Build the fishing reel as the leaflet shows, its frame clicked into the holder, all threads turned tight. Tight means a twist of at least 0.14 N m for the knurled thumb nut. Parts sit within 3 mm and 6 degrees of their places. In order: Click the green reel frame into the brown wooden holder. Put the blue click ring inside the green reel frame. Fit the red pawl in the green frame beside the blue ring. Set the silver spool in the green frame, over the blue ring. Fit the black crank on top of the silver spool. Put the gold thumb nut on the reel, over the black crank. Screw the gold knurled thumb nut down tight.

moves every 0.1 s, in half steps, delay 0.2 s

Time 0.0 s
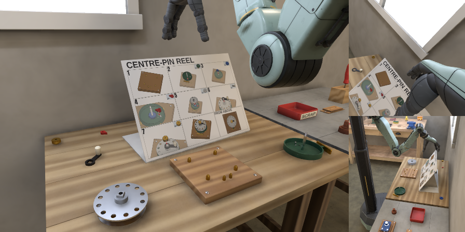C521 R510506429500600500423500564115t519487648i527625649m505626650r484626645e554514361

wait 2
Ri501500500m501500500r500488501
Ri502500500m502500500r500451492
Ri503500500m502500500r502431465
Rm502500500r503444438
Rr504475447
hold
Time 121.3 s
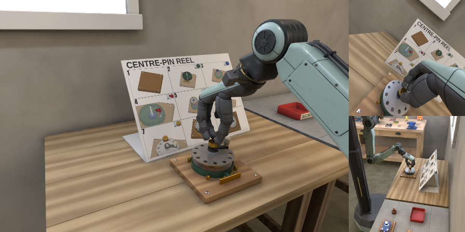C521 R528562380500600500438500579014t519540649i531572650m509572650r487548580e587546294

R499500502499430502500
R500500500500426500500
R500500500500416500500
R500504500498424499500
R502510501498460499500
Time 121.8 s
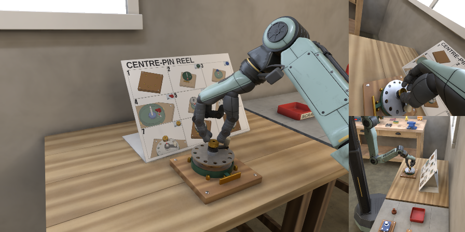C521 R528562380500600501405500530014t519540649i531572650m509572650r487548580e583546304

R500514500498502499500
R500510497498548499500
R500508497498578499500i500501500
R498506499500582500500m499500500
R498506499500576500500t502500500i500501499
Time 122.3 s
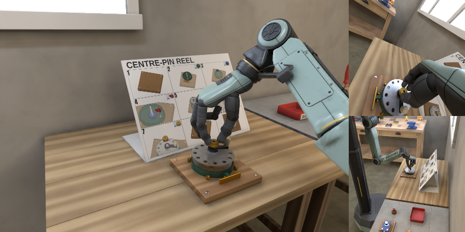C521 R528564380500600500401500512014t518539649i531572650m509573650r487548580e581546309

R500506500500572500500t503500500
R500506500502568501500
R500506497502564501500i500499500
R498506499501564498500t503501500
R497504500501564498500t504501500
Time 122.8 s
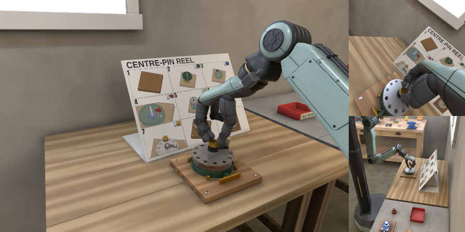C521 R529564380500600499432500574015t518539649i531573649m508573650r487548580e587546294

R498504499500564500500
R498504499500566500500i500499501m501499500
R497504500501568498500t503502500
R497502500501568498500t503503500
R497496500500544500500
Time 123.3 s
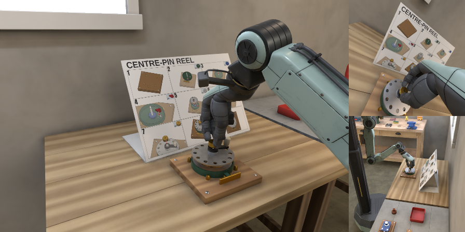C521 R529564380499600499487501599016t520538649i531573650m508573650r487548580e590546296

R497490500500512500500i499498499
R500490500501476498500t502504499
R500494500500446500500t500502499i500500499
R503498500500432500500t498499500
R500498500502434501500
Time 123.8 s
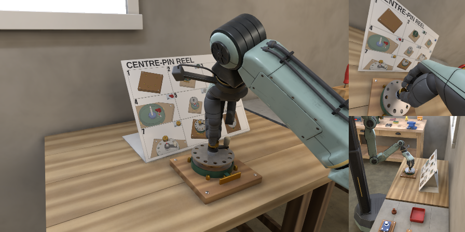C521 R528563380500600499504501600012t522541649i530571650m509573650r487548580e588546298

R500500500502438501500m499500500
R500500500502438501500t499499500
R500500500500438503500
R502500501500438500500
R502500501500436500500
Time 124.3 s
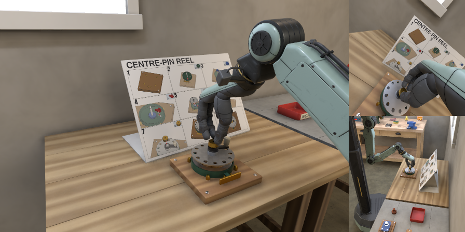C521 R528562380500600500450500586013t520540649i531572649m508573650r487548580e589546293

R500500500500432500500
R500500500500430500500
R500500500498422499500
R500500500498414499500
R500506503497436500500
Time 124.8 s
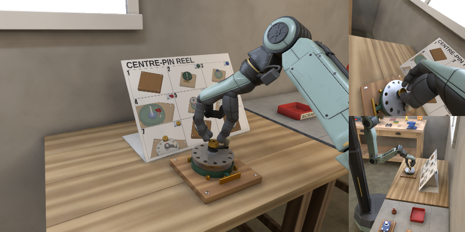C521 R528562380500600501405500532014t520539649i531572649m508573650r487548580e582546306

R502514501497474500500
R500512497498522499500
R500506497498564499500
R500506497500580500500i500500501
R498506499500580500500
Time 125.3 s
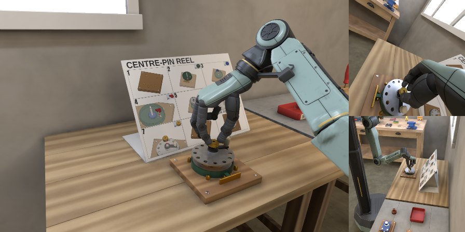C521 R528564381500600500400500503014t519539648i531572649m508573650r487548580e581546311

R498506499500576500500m501500500
R498506499500570500500
R498506499501566498500t503501501
R500506497501564498500
R500506497502564501500t503501500
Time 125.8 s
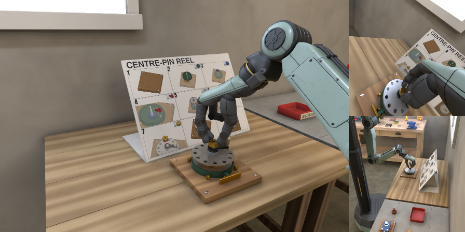C521 R528564380500600499431500573015t518539648i531573650m509573650r487548580e588546294

R498506499502564501500i500500499
R498506499501564498500t504501500m500499499
R497504500500566497500m499498499
R497504500500570500500
R497502500500560500500i499499500
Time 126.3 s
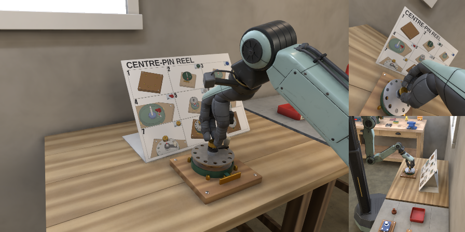C521 R529564380500600500479500598015t519539649i531574650m509574650r487548580e590546294

R500492500501532498500
R500488500i500498500
R500492500500502500500t501502499i500499500
Rt499500499m500501500
Rt498499500
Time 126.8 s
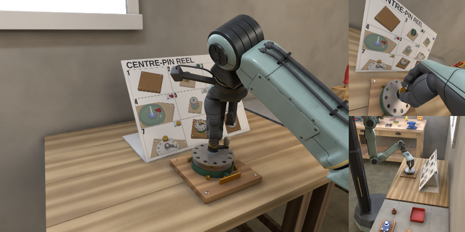C521 R528563380500600500519500598013t522540649i531572650m508572649r487548580e585546301

Rt498499500
R499500502500490500500
R500500500500462500500
R501500498500438500500
R501500498502432501500
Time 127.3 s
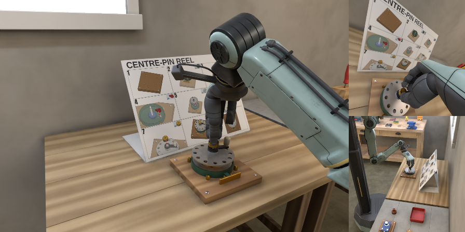C521 R528562380500600499506501600014t520539648i530572650m508573649r487548580e587546299

R502500501502434501500
R500500500502436501500
R500500500500438500500
R500500500500438500500
R502500501499436502500
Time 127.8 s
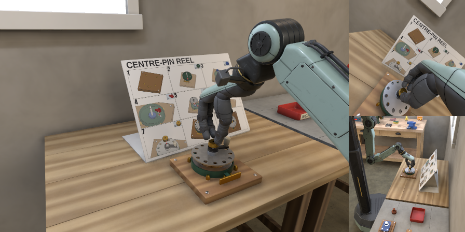C521 R528562380500600500446500584014t520539648i530572650m508573649r487548580e589546293

R502500501499432502500
R500500500500430500500
R500500500500424500500
R500500500499416502500
R502504501497428500500
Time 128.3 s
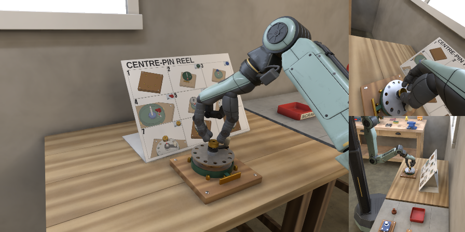C521 R528562380500600501405500532014t520539648i530572650m508573649r487548580e583546304

R502512501498464499500
R500512500498508499500
R500508497498552499500
R500506497500576500500
R498506499500578500500i501501500
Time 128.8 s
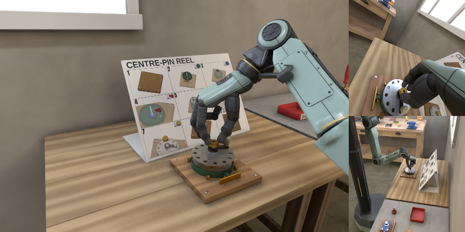C521 R528564380500600500401500517014t518539648i530572650m508573649r487548580e582546308

R498506499500576500500
R500504500500570500500
R500504500501566498500
R498504499501564498500t503502501m501499501
R498504499502562501500i499499500
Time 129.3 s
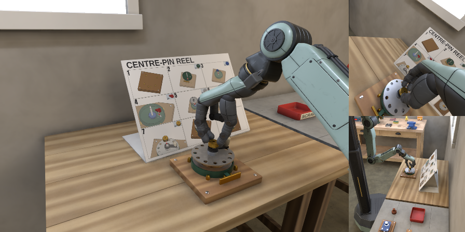C521 R529564380500600499430500572016t518539648i531573650m508573649r487548580e587546295

R498504499502562501500t504502500
R498504499501562498500t504502500
R497504500501566498500
R497504500500570500500
R497502500500564500500m500499499
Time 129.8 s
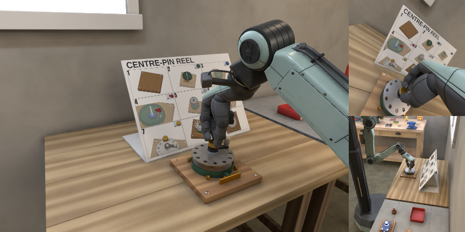C521 R529564380500600500482500598015t519539649i531574650m509573651r487548580e590546294

R497494500501538498500i500498500
R497490500501506498500t503503499
R500492500500470500500m499499499
R503496500500442500500t500500499i500501500
R503498500500434500500t498498500i500501500m500499500
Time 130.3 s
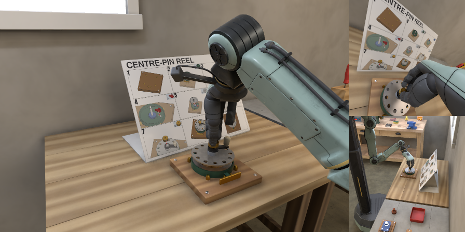C521 R528563380500600500508500600012t522542649i531572650m508573650r487548580e587546299

R500498500502434501500m500500501
R499498502502436501500
R500500500500438500500
R500500500499438502500
R502500501500438503500
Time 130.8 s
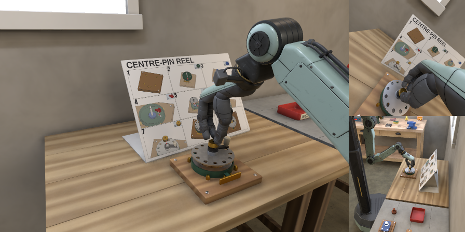C521 R528562380501600500448501585014t520540648i531573650m508573650r487548580e589546294

R502500501502434501500
R500500500500430500500
R500500500498426499500
R499500502498418499500
R500502503499422502500
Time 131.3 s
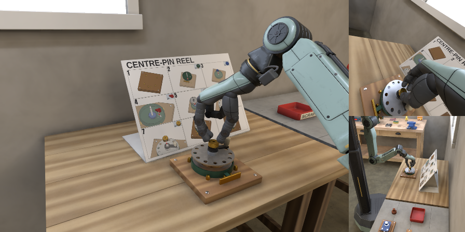C521 R528562380500600501409500542014t520540648i531573650m508573650r487548580e584546299

R502510501499454502500
R501514498498498499500
R500510497498544499500
R500506497498574499500
R500506497498580499500
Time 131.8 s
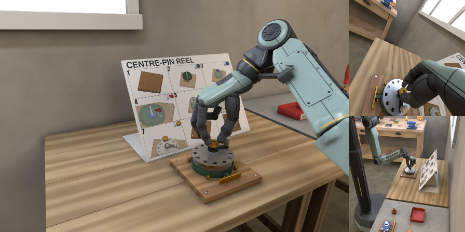C521 R528564381499600500401499514014t519540648i531573650m508573650r487548580e581546308

R498506499500576500500
R498504499500570500500m500500499
R500504497500566500500
R498504499501564498500t503500500
R498504499501562498500t503500501m501499500
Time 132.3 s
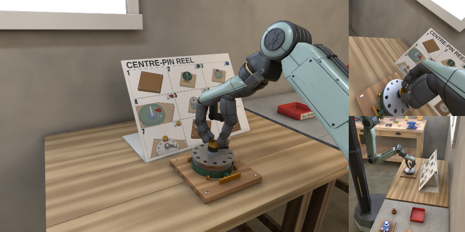C521 R528564380500600499433500574015t518539648i531573650m508573650r487548580e587546294

R498504499503562500500t503501501i500499499
R500504500502562501500
R500504500500564500500t503502500
R497504500501570498500
R497504500501568498500
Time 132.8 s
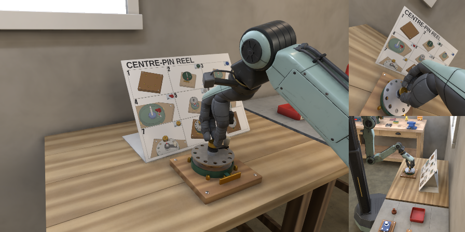C521 R529564380499600499486500599016t519539649i531573650m509573650r487548580e590546295

R497496500500544500500m499499499
R497488500500514500500t503502499m499498499
R500490500501478498500
R503496500501446498500t500501499m500499500
R503498500500432500500t498499500i500500501
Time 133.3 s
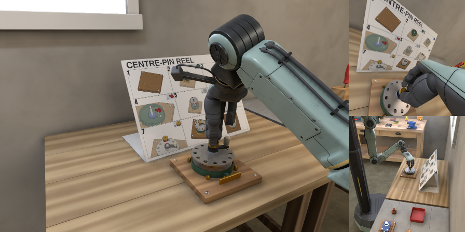C521 R528563380500600500511500599013t522540649i531572649m508572649r487548580e586546300

R500498500500434500500m500501501
R499498502502436501500
R499500502500436503500
R500500500500438503500
R502500501500438500500
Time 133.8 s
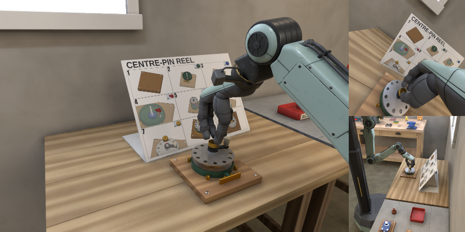C521 R528562380500600500449500586014t520540648i531572650m508573650r487548580e589546293

R502500501500436500500
R500500500500432500500
R500500500500426500500
R500500500500418500500
R500500500497418500500
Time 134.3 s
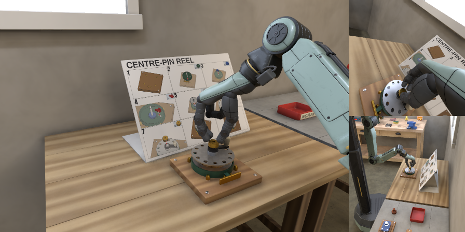C521 R528562380500600501407500538014t520540648i531572650m508573650r487548580e583546302

R502508501497448500500
R502514501498490499500
R500510497498536499500
R500506497498570499500
R498506499500580500500
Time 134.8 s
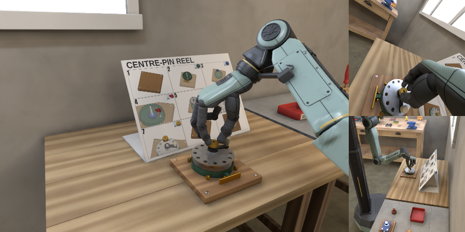C521 R528564381500600500400500505014t520539648i531572650m508573650r487548580e580546312

R498506499500576500500i500501499
R498504499500572500500
R500504500501566498500
R500504497501564498500m500499499
R498504499502564501500
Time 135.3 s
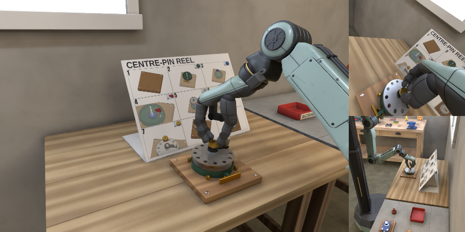C521 R528564380500600499427500568015t518539648i531573649m508573650r487548580e586546296

R498504499502562501500t503501501i500499501
R498504499501562498500
R498504499501564498500
R497504500500568500500t503501500
R499504502500570500500
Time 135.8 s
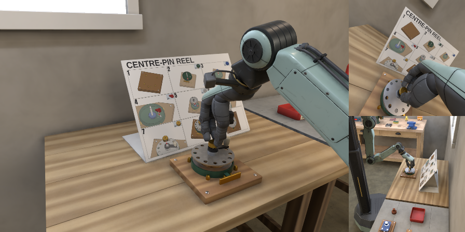C521 R529564380500600500478500598015t518539649i531573650m508573650r487548580e590545294

R497498500501550498500
R497490500
R499490502500504500500t503501499i499499499
R500494500500502500500t500501499
Rt499499500
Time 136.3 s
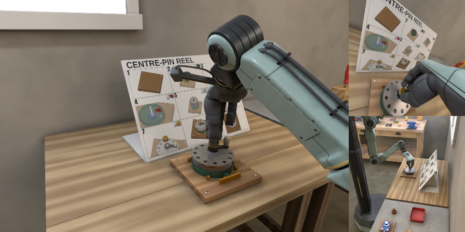C521 R528563380499600500519500598013t521540649i531572650m508572649r487548580e585546301

Rt498499500
R500500500i501501500
hold
R500500500500490500500
R500500500500464500500
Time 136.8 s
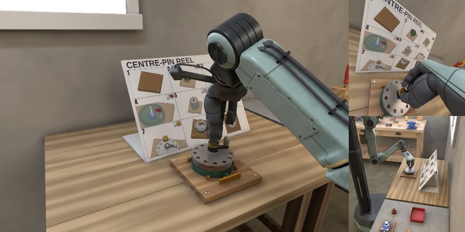C521 R528562380500600500520500598014t520540648i531573650m508572649r487548580e585546301

R502500501500440500500
R503500500500432500500
R501500498500434500500
R500500500502436501500
R500500500500436503500
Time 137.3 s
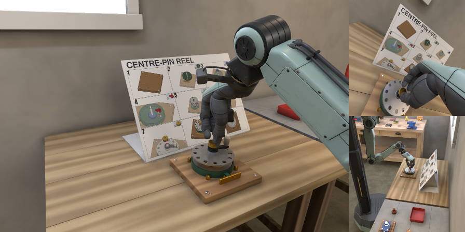C521 R528562380501600500469501595014t520539648i531573650m508572649r487548580e589546295

R500500500499436502500
R502500501500436500500
R502500501500434500500m500501500
R500500500500432500500
R500500500499426502500
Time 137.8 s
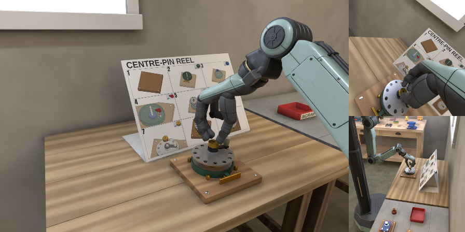C521 R528562380500600500419500558014t520540648i531573650m508572649r487548580e585546297

R500500500499422502500
R502506501498444499500
R502514501
R500512500498524499500
R500506497500564500500
